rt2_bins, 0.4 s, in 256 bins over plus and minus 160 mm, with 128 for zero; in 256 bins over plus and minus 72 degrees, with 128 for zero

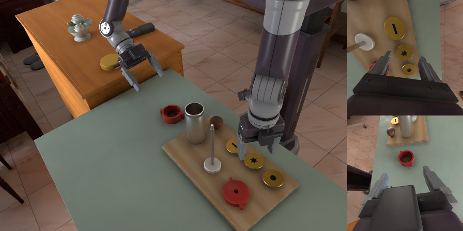R 506 -22 889, -19 74 -64, 97 24 -1, 94. L 386 388 850, 1 0 -100, -94 35 0, 73. Base. Camera 739 698 1452, -27 -65 -71, -87 48 -11

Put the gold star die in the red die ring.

0 128 128 129 128 128 128 0 128 128 125 128 128 128 58 128 128 128
